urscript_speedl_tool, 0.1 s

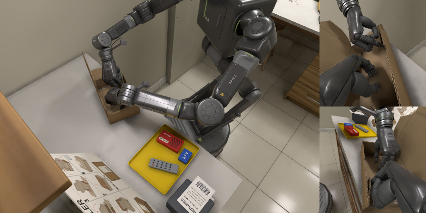R -181 799 706, 34 94 -4, -1 -3 -100, 0, tips 21 44 80, 17 50 125, 6 44 75, -10 40 66, -22 39 60. L -183 815 596, -8 100 2, 65 7 -76, 22, tips 15 -28 124, 24 -66 126, 6 -65 125, -10 -40 66, -21 -39 59. Base. Camera 1664, 1 81 58, 100 -1 0

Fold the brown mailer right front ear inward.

speedl(in_tool([-0.107, -0.029, -0.069, -0.26, -0.17, 0.17]), a=5) # right
rq_move(255) # right
set_thumb([0.000, 0.000, 0.000]) # right
set_index([0.000, 0.000, 0.000]) # right
set_middle([0.000, 0.000, 0.000]) # right
set_ring([0.000, 0.000, 0.000]) # right
set_little([0.000, 0.000, 0.000]) # right
speedl(in_tool([0.000, 0.000, 0.000, 0.00, 0.00, 0.00]), a=5) # left
rq_move(197) # left
set_thumb([0.000, 0.000, 0.000]) # left
set_index([0.000, 0.000, 0.000]) # left
set_middle([0.000, 0.000, 0.000]) # left
set_ring([0.000, 0.000, 0.000]) # left
set_little([0.000, 0.000, 0.000]) # left
set_base([0.000, 0.000, 0.00])
